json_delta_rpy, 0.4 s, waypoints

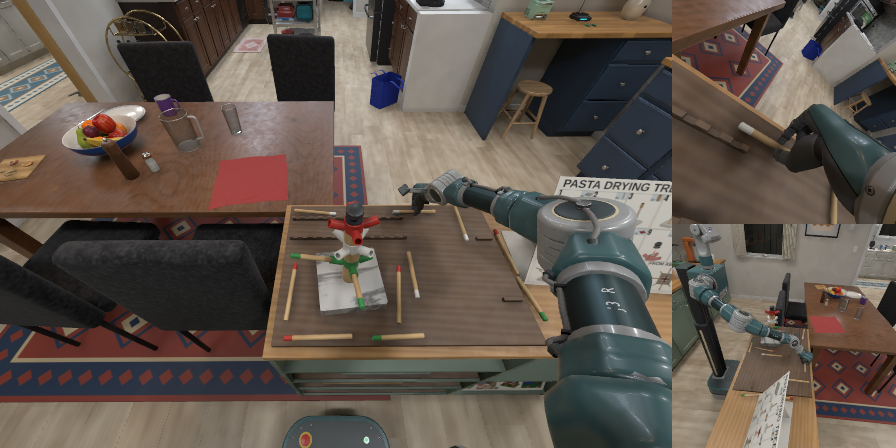R 725 -271 28, 0 0 -100, 100 -1 0, 0, tips 16 36 124, 17 57 126, 6 45 65, -10 42 58, -22 41 52. Base. Head 0 50. Camera 132 -4 666, 64 0 -77, 0 -100 0

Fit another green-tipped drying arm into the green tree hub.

{"arm": {"position": {"x": -16.0, "y": -39.6, "z": -0.3}, "rotation": {"roll": -0.4, "pitch": -0.3, "yaw": 0.8}, "thumb": {"thumb_x": 0.5, "thumb_y": 7.3, "thumb_z": -2.1}, "index": {"index_x": 1.0, "index_y": -8.1, "index_z": -2.7}, "middle": {"middle_x": 0.0, "middle_y": -0.5, "middle_z": 0.1}, "ring": {"ring_x": -0.1, "ring_y": 0.2, "ring_z": -0.2}, "little": {"little_x": 0.3, "little_y": 0.0, "little_z": -0.1}}, "head": {"pan": -0.2, "tilt": 0.0}}
